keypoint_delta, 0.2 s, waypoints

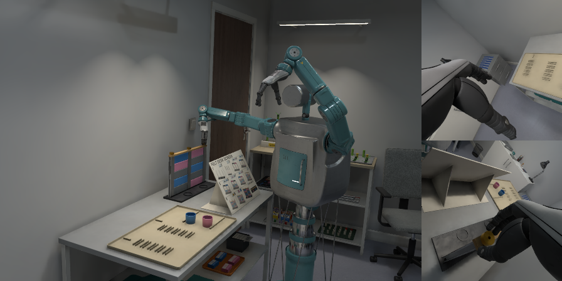R -25 468 2412, 0 100 0, 1 0 -100, 36, tips 15 21 124, 22 72 126, 4 73 125. L 249 125 1571, 0 100 0, 84 0 54, 96, tips 15 12 123, 21 -106 124, 4 -106 125. Base. Camera 750, 1 18 98, 100 -4 0

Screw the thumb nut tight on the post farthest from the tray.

R500500500500500496500501505t500503500i499496500m500498500 L500500500 B500500500
